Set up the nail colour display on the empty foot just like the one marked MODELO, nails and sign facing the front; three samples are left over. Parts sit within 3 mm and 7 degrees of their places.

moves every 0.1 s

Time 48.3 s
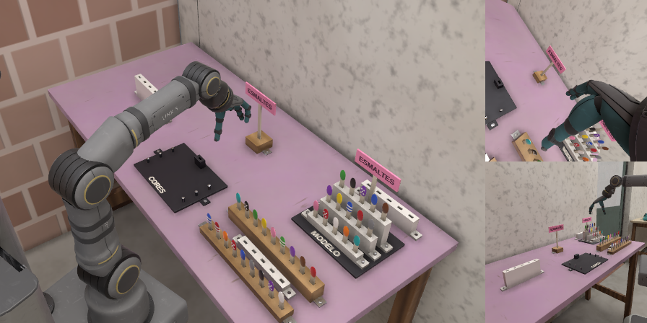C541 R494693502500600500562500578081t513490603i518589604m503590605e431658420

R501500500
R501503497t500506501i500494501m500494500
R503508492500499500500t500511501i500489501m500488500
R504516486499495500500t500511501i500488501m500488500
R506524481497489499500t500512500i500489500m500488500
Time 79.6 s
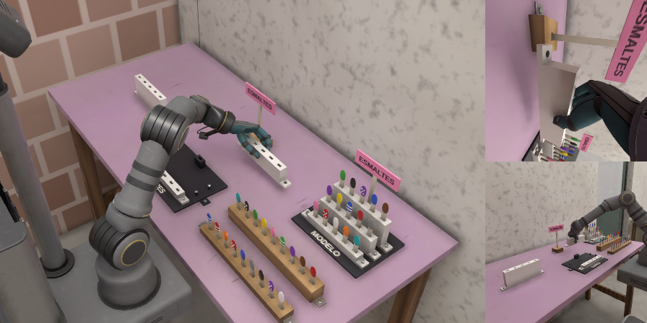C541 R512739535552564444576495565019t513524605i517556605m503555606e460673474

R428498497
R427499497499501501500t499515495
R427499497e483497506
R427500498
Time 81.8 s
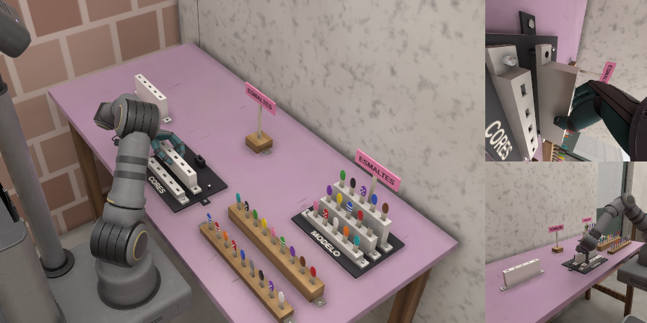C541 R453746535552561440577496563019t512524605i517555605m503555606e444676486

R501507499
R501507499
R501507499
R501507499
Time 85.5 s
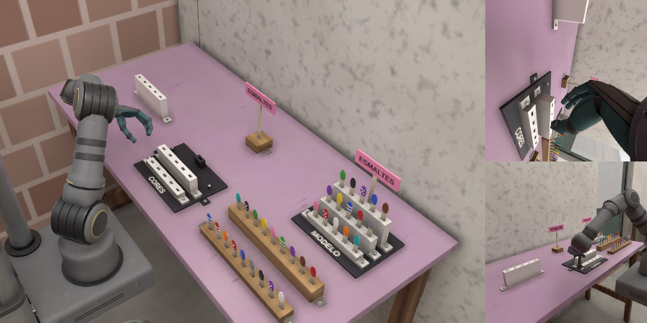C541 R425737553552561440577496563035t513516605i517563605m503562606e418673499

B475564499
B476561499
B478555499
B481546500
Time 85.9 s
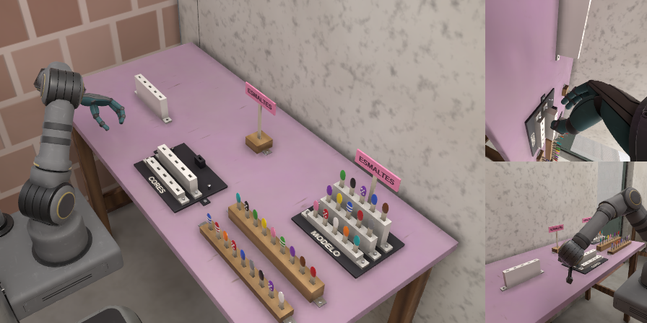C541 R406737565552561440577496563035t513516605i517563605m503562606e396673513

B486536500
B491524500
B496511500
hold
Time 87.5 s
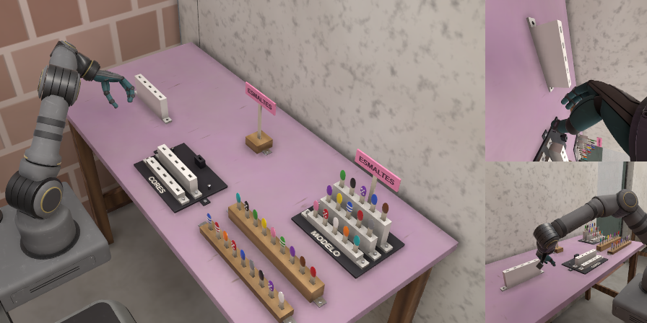C541 R410734591535584458580497561035t513516605i517563605m503562606e392675519

R522498532519501516500
R522498531519501515500e518505497
R522499532520501515500
R522499532520501515500
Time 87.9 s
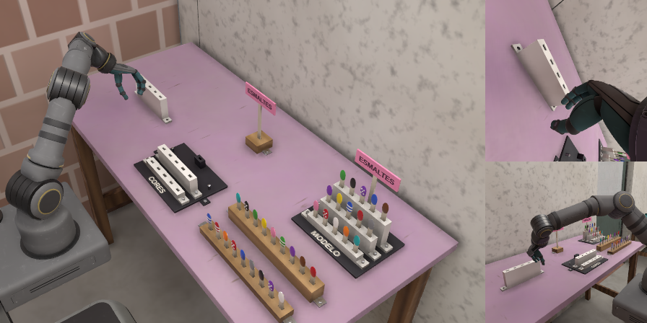C541 R416735602519595477581498559035t513516605i517563605m503562606e398676519

R522500534519501515500
R523502538518501515500
R523504541517501514500
R521506537512501510500
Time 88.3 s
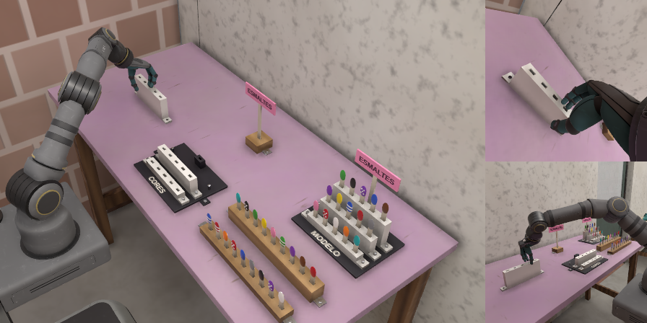C541 R423735615503600496582500558035t513516605i517563605m503562606e403681521

R515507529
R508506517
R504504508
hold
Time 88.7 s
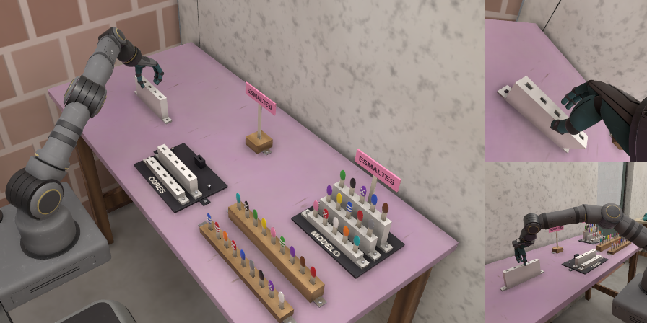C541 R425737622500600499582501557035t513516605i517563605m503562606e404687526

hold
R501499499501500500500
hold
hold
hold
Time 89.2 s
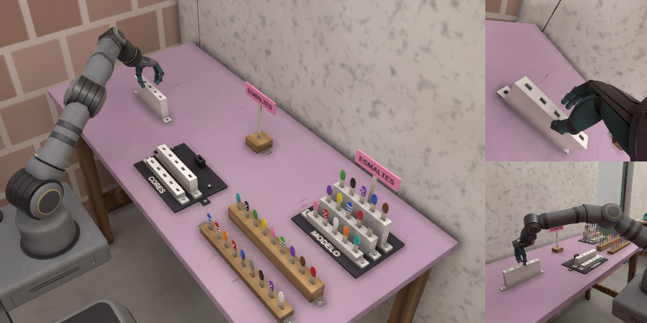C541 R426737622500600500582500557035t513516605i517563605m503562606e404687526

R500504500
R500510500t500504500i500497500m500496500
R500515500t500506500i500495500m500494500
R500515499t500506500i500495500m500494500
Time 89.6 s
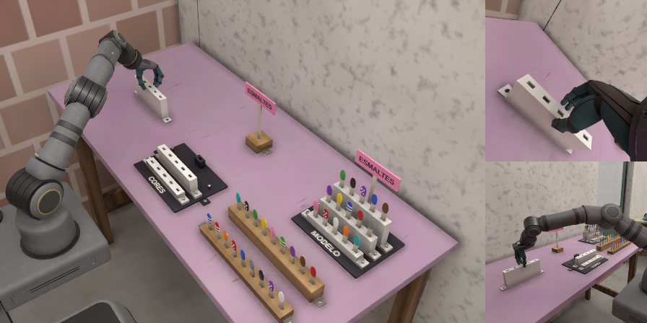C541 R425741622500600500582500558027t513520605i517559605m503558606e404687526

R500511499t500506500i500495500m500493500
Rt500505500i500495500m500493500
Rt500500499i500494500m500499499
Rt500503499i500499500m500497499
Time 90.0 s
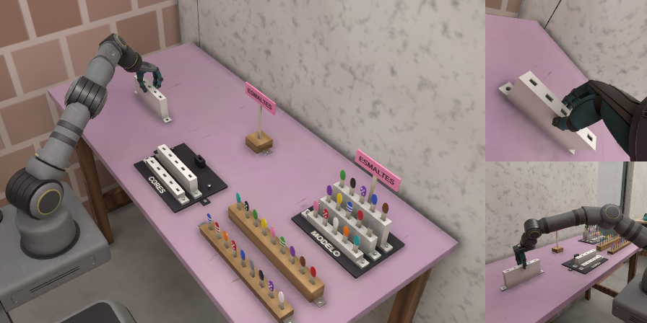C541 R425742622500600500582500558022t513521605i517555606m503555606e404688526

Rt501511497i500496498m500495498
R500500499t501518495i500492497m500493498
R501493498t502520494i500489496m501492497
R503486494
R510481481
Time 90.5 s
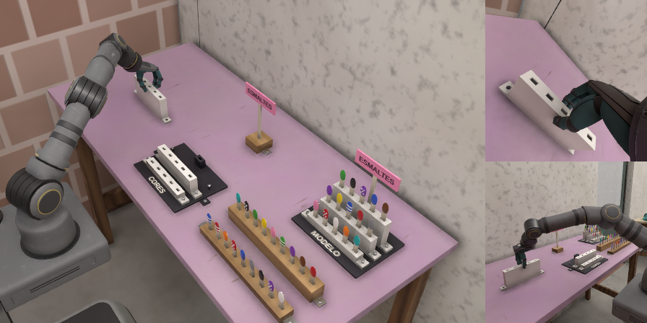C541 R425741621500600500582500558019t513523604i518554605m504555606e404687526

R517480464e512471466
R525484448e514464452
R529488439
R531491435
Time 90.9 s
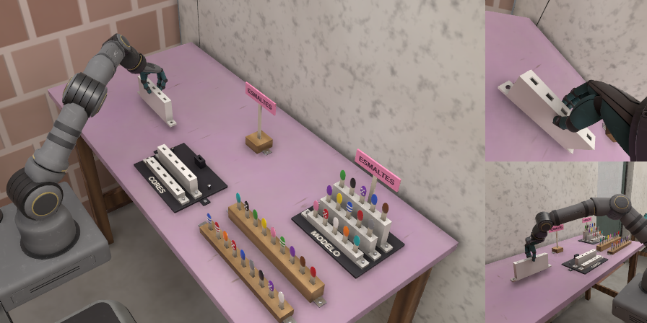C541 R432736608500600501582500558019t513523604i518554605m504555606e408677513

R531493433
R532493432
R532492432499499500500
R532491433e475477455
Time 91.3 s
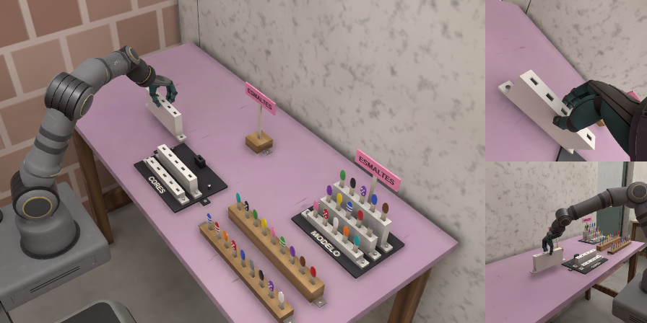C541 R442734587500600501582500558019t513523604i518554605m504555606e404666495

R532490433e470480460
R531490434
R531489434
R531490434
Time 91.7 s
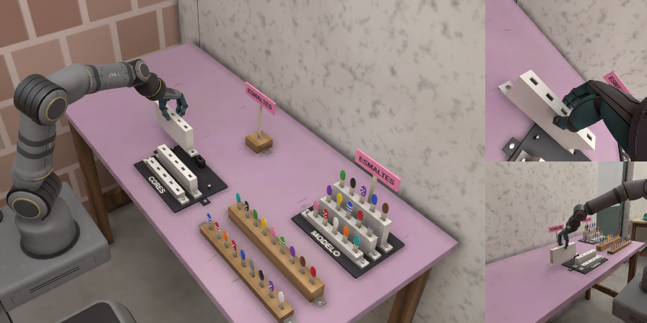C541 R452731565500600500581500559019t513523604i518554605m504555606e393660484

R531492434
R530497439
R526502446
R518510463
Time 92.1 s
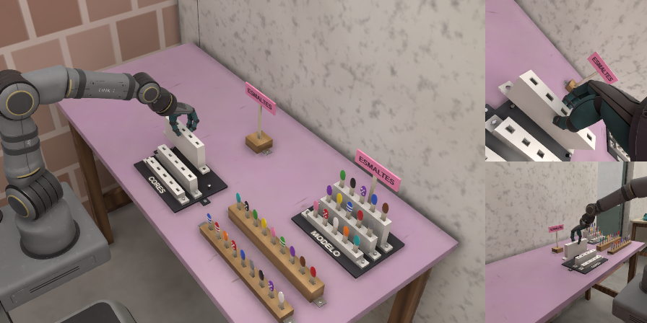C541 R461730545500600500581500558019t513523604i518554605m504555606e380658486

R510515479
R504514492500500500500
hold
hold
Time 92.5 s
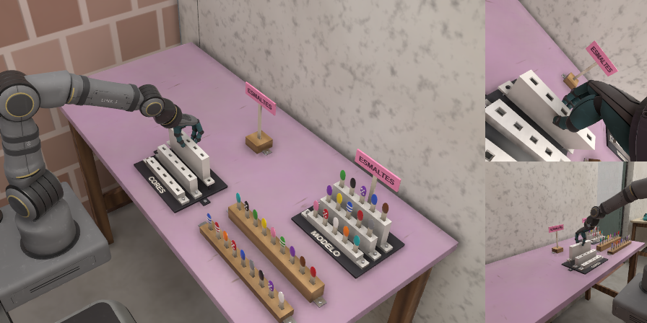C541 R464734540500600500581500558019t513523604i518554605m504555606e381658485

R500500500
hold
hold
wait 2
R501501501499500500500
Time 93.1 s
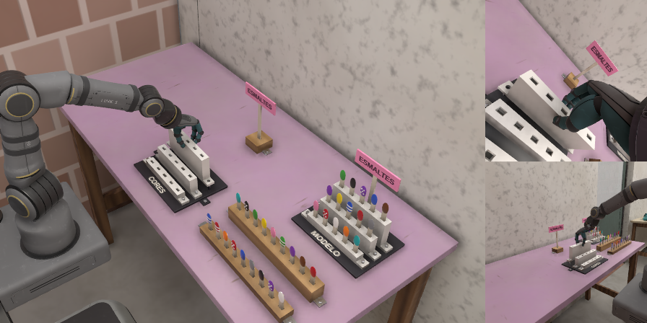C541 R463734540500600500581500558019t513523604i518554605m504555606e381658485

R501502501497500499500
R501504501
R500505500
R500506500
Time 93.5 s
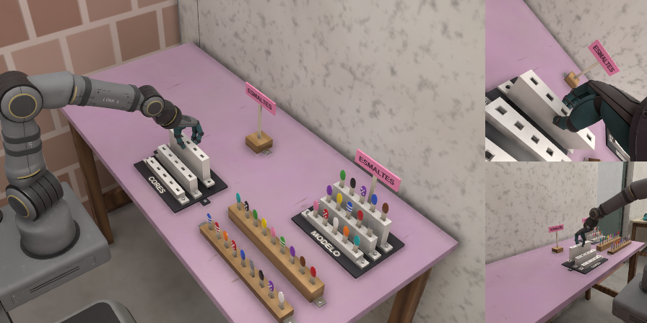C541 R463736540501600498581501558019t513523604i518554605m504555606e383658484

R500507500
R501507500
R501507500
R501507500
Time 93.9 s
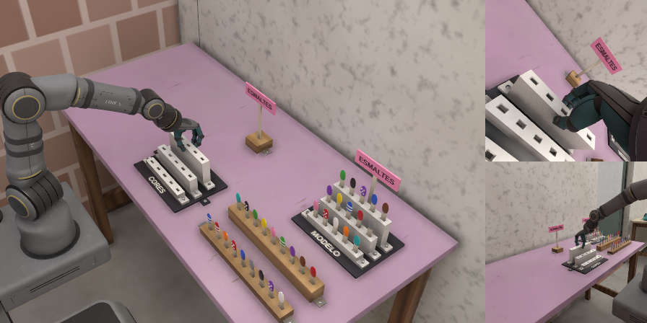C541 R464738540501600497581501558019t513523604i518554605m504555606e385658483

R500507500
R500507500
R500506500
hold
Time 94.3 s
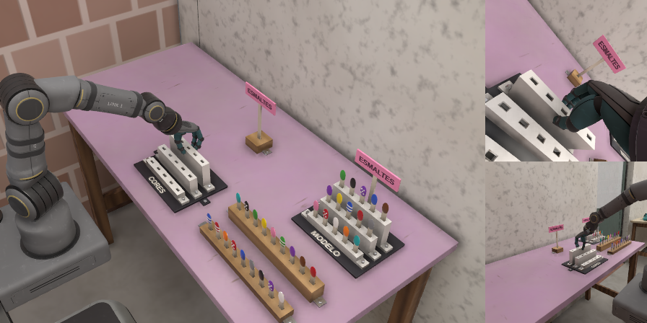C541 R463740540501600497581501558019t513523604i518554605m504555606e386659482

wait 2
Rt503518495i499490497
R501499500t501509498i500495499m500496499
R500498500t499500500i501500500m500501500
Rt500499500i500501500
